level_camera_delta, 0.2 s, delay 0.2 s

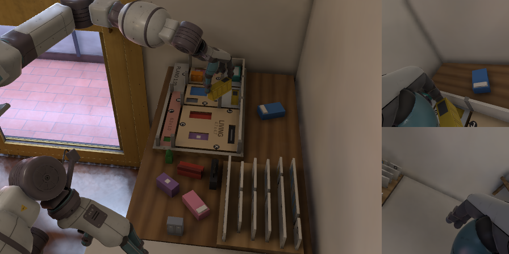R -165 792 428, 0 100 -1, 93 -1 -38, 119, tips 21 -14 152, 30 130 154, 6 130 155. L 106 894 1164, 7 100 -5, -75 2 -66, 65, tips 22 0 154, 21 -114 155, 9 -56 78. Base. Camera 1042, 0 70 72, 100 0 0

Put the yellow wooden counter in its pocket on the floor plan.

R500500500 L532504538500463499485t501478501i501522500m500500500 B500500500
